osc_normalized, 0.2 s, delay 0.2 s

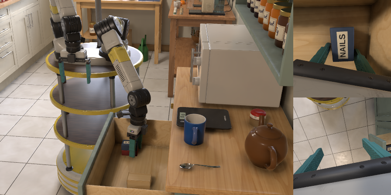R 512 38 276, 0 0 -100, 0 100 0, 110. L 674 338 20, -2 -7 -100, -97 25 0, 64. Camera 1997 529 916, -90 -10 -43, -11 99 1

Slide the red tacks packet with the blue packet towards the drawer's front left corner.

[0.000, 0.000, 0.000, 0.000, 0.000, 0.000, -1.00, 0.019, 0.026, 0.004, -0.053, 0.002, -0.210, -0.16]
